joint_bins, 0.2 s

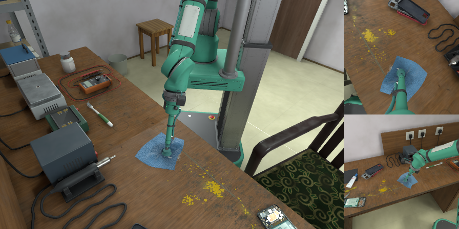R joints -78 -11 84 54 -8 34 135, 184 603 -5, 8 39 -92, 91 35 23, 40. Torso joints 467. Camera 136 1080 609, 5 -75 -66, -100 -8 2

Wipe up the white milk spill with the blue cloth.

128 128 128 128 128 128 128 255 128
